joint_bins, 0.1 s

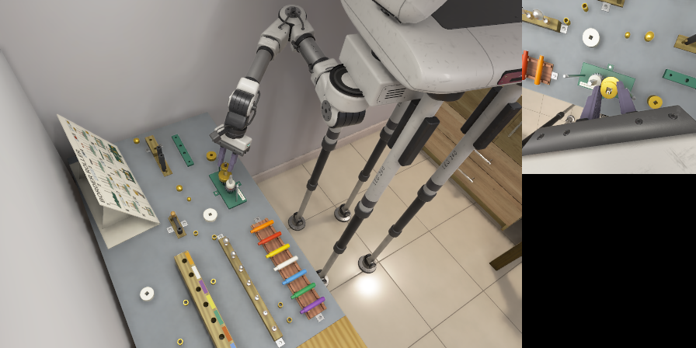R joints 89 99 -96 143 -94 60 12, 574 -39 113, 25 24 -94, 69 -73 0, 28. Torso joints 587. Base. Camera 761 652 1056, -25 -54 -81, -95 29 10

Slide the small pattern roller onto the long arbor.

128 127 126 128 126 127 128 1 128 128 128 128
